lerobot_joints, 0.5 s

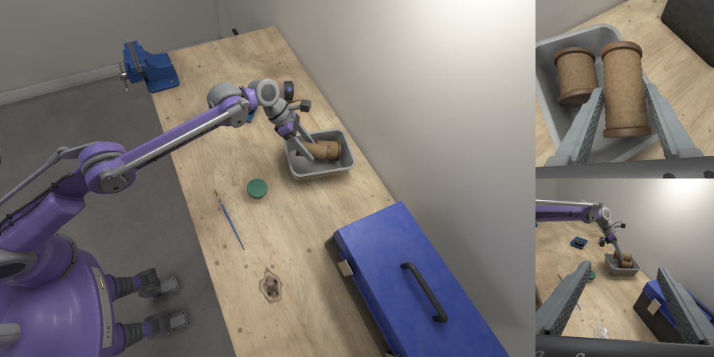R joints 46 -12 95 85 93 70, 398 -248 397, 66 74 -15, 74 -61 28, 80. L joints 7 65 79 42 63 128, 819 145 124, 47 -53 -70, -59 -78 19, 50. Torso joints 327. Camera 507 -172 797, 20 38 -90, 91 -40 3
{"right_j1.pos": 45.7, "right_j2.pos": -12.0, "right_j3.pos": 94.9, "right_j4.pos": 84.6, "right_j5.pos": 93.4, "right_j6.pos": 70.0, "right_grip.pos": 100, "left_j1.pos": 7.5, "left_j2.pos": 64.9, "left_j3.pos": 79.2, "left_j4.pos": 41.8, "left_j5.pos": 63.0, "left_j6.pos": 128.1, "left_grip.pos": 63, "t1.pos": 327.1}

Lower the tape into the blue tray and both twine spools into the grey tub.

{"right_j1.pos": 45.7, "right_j2.pos": -12.0, "right_j3.pos": 94.9, "right_j4.pos": 84.6, "right_j5.pos": 93.4, "right_j6.pos": 70.0, "right_grip.pos": 100, "left_j1.pos": 7.3, "left_j2.pos": 64.3, "left_j3.pos": 85.2, "left_j4.pos": 40.9, "left_j5.pos": 62.7, "left_j6.pos": 128.7, "left_grip.pos": 43, "t1.pos": 327.1}
